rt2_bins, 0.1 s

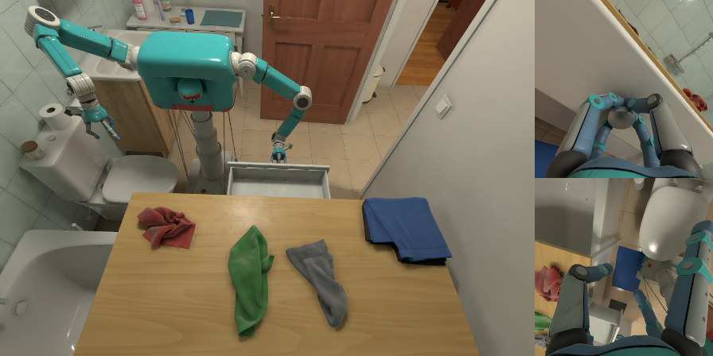R 399 -303 1057, 17 -1 -99, -86 49 -15, 45, tips 0 -29 123, 96 0 109, 0 29 124, -95 0 110. L 313 462 751, 100 0 -5, 5 -1 100, 10, tips 0 7 119, 7 0 119, 0 -16 120, -11 0 119. Base. Camera 1158 375 1881, -57 2 -82, -3 100 4

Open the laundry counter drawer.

0 128 128 128 128 128 128 164 128 128 128 128 128 128 128 128 128 128 128 128 125 128 128 128 128 128 255 128 128 128 128 128 128 128 128 128 128 128 128 128 128 128
